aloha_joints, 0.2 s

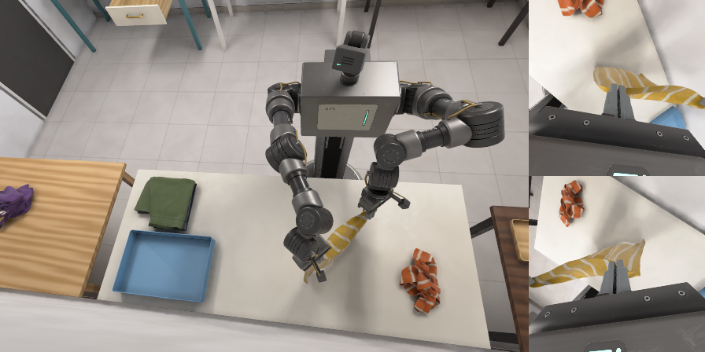R joints 118 -5 -138 36 -63 68 -80, 684 -83 1246, 1 28 -96, 67 -71 -20, 2. L joints 132 12 -109 106 -70 21 49, 519 85 1247, 28 -1 -96, 67 -71 21, 2. Torso joints 826. Base. Camera 859 -123 2270, -41 -16 -90, -11 99 -12
[2.311, 0.208, -1.904, 1.855, -1.214, 0.359, 0.849, 0.02, 2.058, -0.096, -2.406, 0.632, -1.099, 1.192, -1.400, 0.02, 0.826, 0.000, 0.000, 0.000]

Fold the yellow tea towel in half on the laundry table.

[2.272, 0.202, -1.887, 1.898, -1.196, 0.325, 0.909, 0.00, 2.047, -0.021, -2.277, 0.744, -1.176, 1.048, -1.440, 0.00, 0.826, 0.000, 0.000, 0.000]
